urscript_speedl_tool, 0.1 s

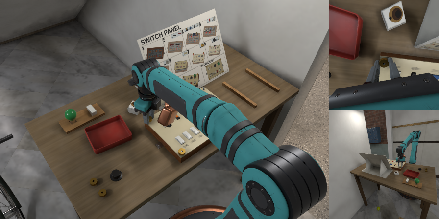R -47 816 732, 0 100 0, 51 0 86, 24. Base. Camera 1710, 1 72 69, 100 -2 0

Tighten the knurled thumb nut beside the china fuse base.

speedl(in_tool([0.000, -0.002, 0.007, 0.06, 0.10, 0.53]), a=5)
rq_move(221)
set_base([0.000, 0.000, 0.00])
